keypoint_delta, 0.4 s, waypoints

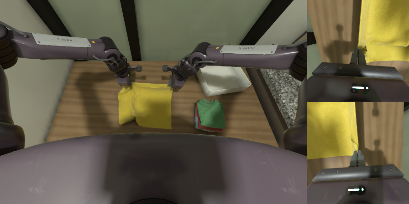R 97 606 407, -28 94 20, 5 -19 98, 2. L -140 607 421, 9 98 19, -6 20 -98, 2. Base. Head 0 64. Camera 722, 0 90 43, 100 0 0

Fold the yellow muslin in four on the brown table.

R502530525500497520500496511 L502529527501498509501493517 B500500500
